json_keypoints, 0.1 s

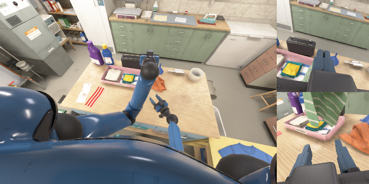R 478 -33 179, 76 62 -22, 63 -77 0, 51. L 587 57 500, 94 14 -32, 14 -99 -1, 3. Base. Camera 97 15 851, 52 11 -85, 21 -98 0
{"right": {"points": [387.6, -107.4, 205.2, 455.9, -5.9, 179.1, 500.7, -60.7, 179.1]}, "left": {"points": [474.5, 40.4, 538.2, 588.7, 45.4, 500.2, 585.5, 67.9, 500.3]}, "base": [0.0, 0.0, 0.000]}

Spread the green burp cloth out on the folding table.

{"right": {"points": [402.5, -115.5, 207.4, 461.6, -8.4, 181.2, 511.1, -59.2, 181.2]}, "left": {"points": [474.5, 40.5, 538.2, 588.6, 46.7, 500.3, 585.8, 66.5, 500.4]}, "base": [0.0, 0.1, 0.000]}
